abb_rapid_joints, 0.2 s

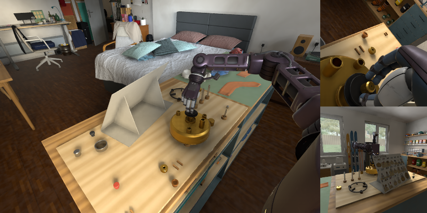R joints 103 57 -109 82 135 -80 -87, 471 -240 165, 0 0 -100, -26 96 0, 22, tips 13 22 104, 20 57 106, 5 56 105, -8 34 56, -18 33 50. Torso joints 683. Base. Camera 179 257 573, 57 -58 -58, -72 -70 -1
MoveAbsJ [103.3,56.9,-108.8,82.1,135.4,-79.9,-87.4], vmax, fine, tool0;
g_MoveTo 21.8;
Set_thumb [12.6,22.3,104.3];
Set_index [19.7,56.9,105.5];
Set_middle [5.4,56.4,104.7];
Set_ring [-8.0,33.6,55.6];
Set_little [-17.9,32.7,50.1];
Set_torso [683.4];
Set_base [0.0,0.0,0.0];

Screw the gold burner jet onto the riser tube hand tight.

MoveAbsJ [103.3,56.9,-108.8,82.1,135.3,-79.9,-87.3], vmax, fine, tool0;
g_MoveTo 12.6;
Set_thumb [12.6,27.3,104.4];
Set_index [19.7,50.9,105.5];
Set_middle [5.4,52.4,105.7];
Set_ring [-8.0,33.6,55.3];
Set_little [-17.4,32.8,49.5];
Set_base [-0.1,-0.1,0.0];
